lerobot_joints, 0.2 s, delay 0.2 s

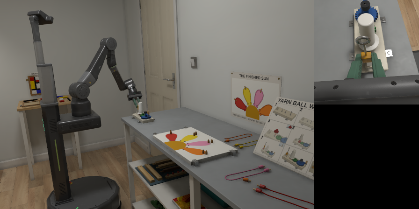R joints -18 49 107 -54 56 -26, 490 -56 86, 0 -70 -71, -100 2 -2, 19. Torso joints 472. Base. Camera -229 -1999 551, 40 89 -22, 90 -42 -6
{"j1.pos": -18.2, "j2.pos": 48.8, "j3.pos": 107.4, "j4.pos": -54.0, "j5.pos": 55.9, "j6.pos": -25.7, "grip.pos": 17, "t1.pos": 472.4, "forward.pos": 0.0, "left.pos": 0.0, "turn_left.pos": 0.0}

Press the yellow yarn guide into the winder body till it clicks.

{"j1.pos": -19.0, "j2.pos": 50.4, "j3.pos": 107.7, "j4.pos": -54.1, "j5.pos": 55.3, "j6.pos": -25.3, "grip.pos": 0, "t1.pos": 472.4, "forward.pos": 0.1, "left.pos": 0.0, "turn_left.pos": 0.0}
